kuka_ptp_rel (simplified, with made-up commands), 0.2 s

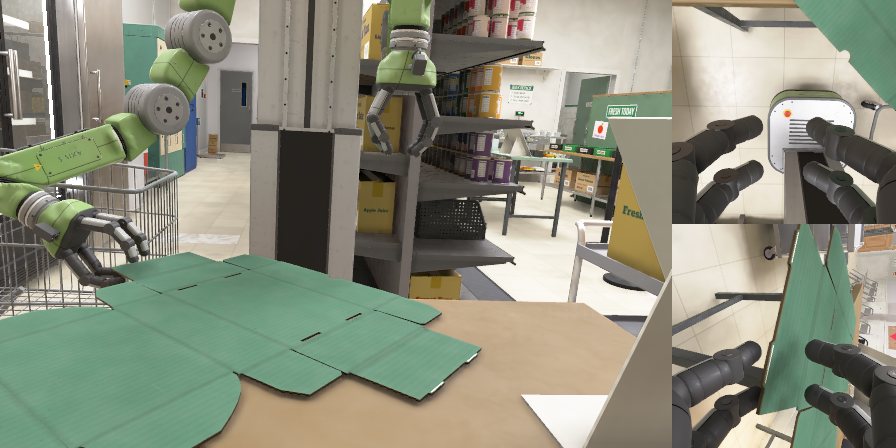R joints 46 15 6 52 107 -144 -67, 411 -278 6, 16 87 -46, 9 45 89, 30, tips 18 -23 146, 18 23 146, -18 23 146, -18 -23 146. L joints -9 -54 96 75 109 160 -151, 369 150 210, 0 0 -100, 0 -100 0, 30, tips 18 23 146, 18 -23 146, -18 -23 146, -18 23 146. Torso joints 750. Base. Camera 1178 -13 253, -97 8 -21, 7 100 5

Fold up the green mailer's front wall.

R: PTP_REL {A1 0.40, A2 0.50, A3 -0.24, A4 -0.56, A5 -0.13, A6 -0.22, A7 -0.34}
R: GRIP(29.9)
L: GRIP(30.1)
